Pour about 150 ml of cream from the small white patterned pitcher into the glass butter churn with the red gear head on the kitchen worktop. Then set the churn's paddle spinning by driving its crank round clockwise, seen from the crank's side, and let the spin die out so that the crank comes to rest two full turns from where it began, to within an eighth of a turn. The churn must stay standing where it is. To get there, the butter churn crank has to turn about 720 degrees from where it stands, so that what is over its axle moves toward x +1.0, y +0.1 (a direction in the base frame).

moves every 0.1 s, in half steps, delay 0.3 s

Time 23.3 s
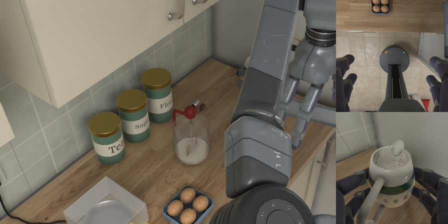C541 R567750575485554583598501518073t522453675i522546675m478546676r478453675e667723464 L565653416500600500566500575151t522588676i522412676m478412676r478588676e524618323

R496530507502500501500e478504485
R496524501e488502493
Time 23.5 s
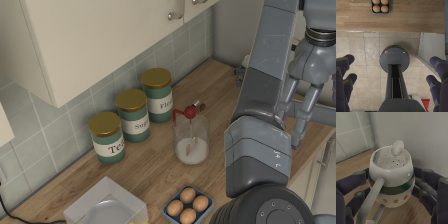C541 R566754583487551585599500516073t522453675i522546675m478546676r478453675e662721465 L565653416500600500566500575151t522588676i522412676m478412676r478588676e524618323

R498510499
hold
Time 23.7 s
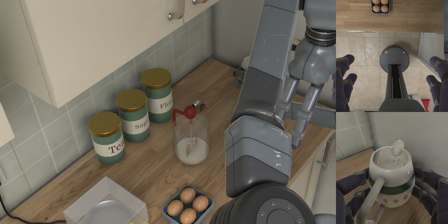C541 R566757585487551585599500516073t522453675i522546675m478546676r478453675e660720464 L565653416500600500566500575151t522588676i522412676m478412676r478588676e524618323

hold
hold
